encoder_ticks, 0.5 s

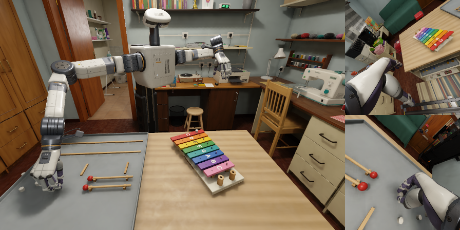R joints 95 99 -124 77 75 -28 31, 374 -752 32, 0 0 -100, 77 -64 0, 7, tips 15 35 124, 24 57 126, 6 58 125, -10 40 64, -21 39 58. L joints 98 68 -75 129 -95 75 -144, 451 200 308, 0 0 -100, -88 48 0, 96, tips 15 12 123, 21 -106 124, 4 -106 125, -13 -107 122, -28 -104 102. Torso joints 709. Base. Camera 974 -717 533, -65 62 -45, 69 72 -1
3131,3179,640,2921,2907,1734,2406,7,15,35,124,24,57,126,6,58,125,-10,40,64,-21,39,58,3160,2818,1195,3520,971,2898,407,96,15,12,123,21,-106,124,4,-106,125,-13,-107,122,-28,-104,102,709,0,0,2048

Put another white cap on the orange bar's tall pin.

3188,3249,773,3118,2763,1512,2510,0,16,42,122,23,53,125,6,55,124,-10,40,59,-21,40,53,3160,2818,1195,3519,970,2898,407,96,15,12,123,21,-106,124,4,-106,125,-13,-107,122,-28,-104,102,710,0,0,2048
